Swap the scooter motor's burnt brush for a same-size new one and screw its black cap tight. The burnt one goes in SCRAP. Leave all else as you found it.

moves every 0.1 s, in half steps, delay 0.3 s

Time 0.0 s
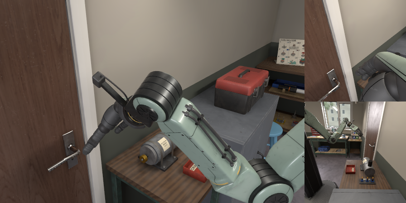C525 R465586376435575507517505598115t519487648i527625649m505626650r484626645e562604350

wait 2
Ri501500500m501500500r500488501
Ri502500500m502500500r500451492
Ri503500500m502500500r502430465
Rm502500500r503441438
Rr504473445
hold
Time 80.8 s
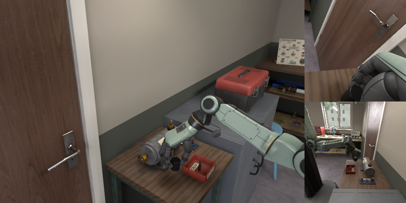C525 R523649430499600500401500488027t520534648i531579650m508579649r486551568e610604375

R508440574499470498500
R501450581499470498500
R493460589499472498500
R489470585499474498500
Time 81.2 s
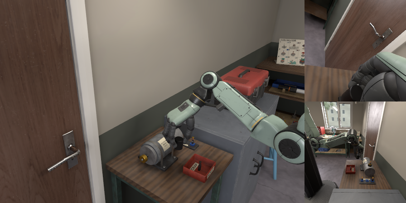C525 R526634443499600501405499467026t520534648i531579650m507579649r486551568e602599390

R488480577500476500500
R487486570502480499500
R486486564502482499500
R487488557501484502500
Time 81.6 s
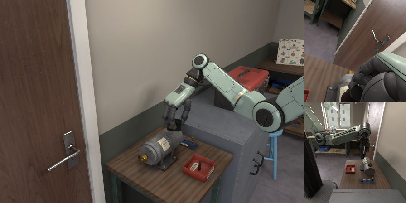C525 R525625462500600500415500447026t520534648i530579650m507579649r486551568e593586411

R492498544501488502500
R495514527502492499500
R497516512
hold
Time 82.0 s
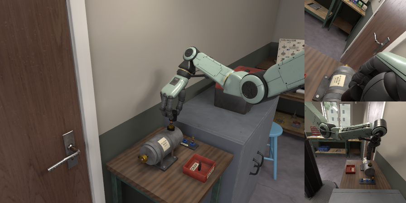C525 R522622476500600499424499435026t520534648i530579650m507579649r486551568e586570426

hold
R502502499
R501516502
R501530502
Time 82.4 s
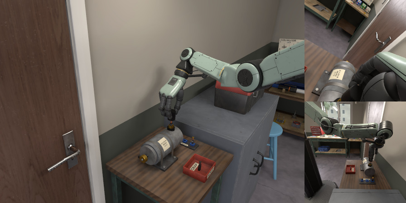C525 R522625480500600500426500432026t520534648i530579650m507579649r486551568e583564430

R501532502
R501526502500500500500
R500516500
R500512500
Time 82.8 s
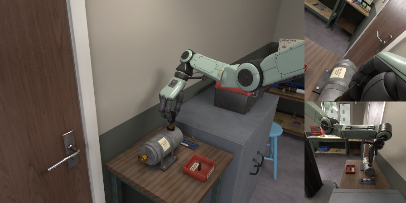C525 R522628480500600500426500433026t520534648i530579650m507579649r486551568e583564431

R500510500
R500510500
hold
hold
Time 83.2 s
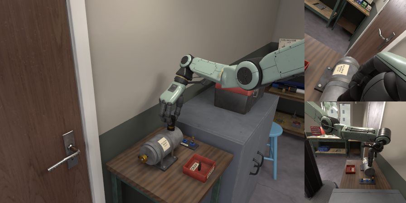C525 R522633481500600500426500433026t520534648i530579650m507579649r486551568e583562431

Rt503531489i498482494
hold
R502502499500502500500
R502502499500516500500
R502502499500532500500
